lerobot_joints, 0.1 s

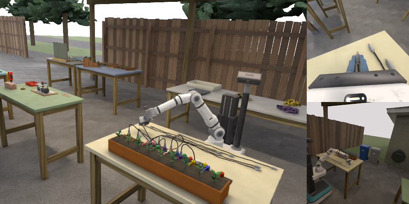R joints 36 33 83 -53 59 -82, 497 -506 49, -21 -69 -69, -95 30 0, 12. Torso joints 307. Base. Camera 1868 740 816, -74 -61 -29, -65 76 6
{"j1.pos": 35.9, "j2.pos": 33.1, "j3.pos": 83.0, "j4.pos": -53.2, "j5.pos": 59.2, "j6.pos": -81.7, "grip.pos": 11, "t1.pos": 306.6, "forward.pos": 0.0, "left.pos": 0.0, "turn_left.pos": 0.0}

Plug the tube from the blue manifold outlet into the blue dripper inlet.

{"j1.pos": 35.5, "j2.pos": 31.8, "j3.pos": 75.6, "j4.pos": -43.6, "j5.pos": 67.6, "j6.pos": -88.6, "grip.pos": 0, "t1.pos": 306.6, "forward.pos": 0.0, "left.pos": 0.0, "turn_left.pos": 0.0}
